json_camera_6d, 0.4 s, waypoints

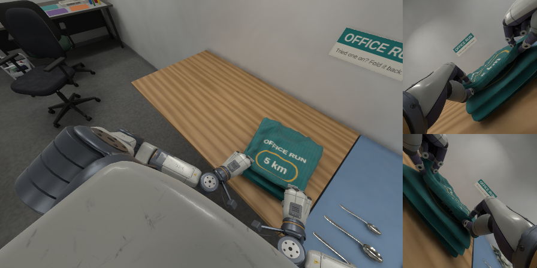R 341 218 588, 45 -6 89, 14 -98 -14, 0, tips 23 42 123, 16 56 125, 7 46 62, -10 43 56, -22 42 51. L 204 127 655, 57 5 82, -60 71 37, 0, tips 13 -39 123, 17 -56 125, 7 -45 62, -10 -43 55, -22 -42 51. Base. Head 39 54. Camera 690, 0 -58 -81
{"right": {"position": [0.341, 0.218, 0.588], "rotation": [-0.880, -0.188, 0.436, 0.141, -0.980, -0.137], "gripper": 0.000, "thumb": [0.023, 0.042, 0.123], "index": [0.016, 0.056, 0.125], "middle": [0.007, 0.046, 0.062], "ring": [-0.010, 0.043, 0.056], "little": [-0.022, 0.042, 0.051]}, "left": {"position": [0.204, 0.127, 0.655], "rotation": [0.557, 0.706, -0.437, -0.601, 0.706, 0.374], "gripper": 0.000, "thumb": [0.013, -0.039, 0.123], "index": [0.017, -0.056, 0.125], "middle": [0.007, -0.045, 0.062], "ring": [-0.010, -0.043, 0.055], "little": [-0.022, -0.042, 0.051]}, "base": [0.000, 0.000, 0.000], "head": [0.677, 0.947]}

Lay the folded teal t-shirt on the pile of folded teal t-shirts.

{"right": {"position": [0.339, 0.223, 0.588], "rotation": [-0.880, -0.192, 0.435, 0.141, -0.979, -0.147], "gripper": 0.000, "thumb": [0.020, 0.073, 0.104], "index": [0.024, 0.020, 0.104], "middle": [0.007, 0.046, 0.062], "ring": [-0.010, 0.043, 0.056], "little": [-0.021, 0.041, 0.052]}, "left": {"position": [0.202, 0.131, 0.655], "rotation": [0.558, 0.708, -0.433, -0.598, 0.705, 0.381], "gripper": 0.000, "thumb": [0.020, -0.074, 0.104], "index": [0.024, -0.021, 0.104], "middle": [0.007, -0.045, 0.063], "ring": [-0.011, -0.042, 0.056], "little": [-0.021, -0.041, 0.051]}, "base": [0.000, 0.000, 0.000], "head": [0.677, 0.947]}
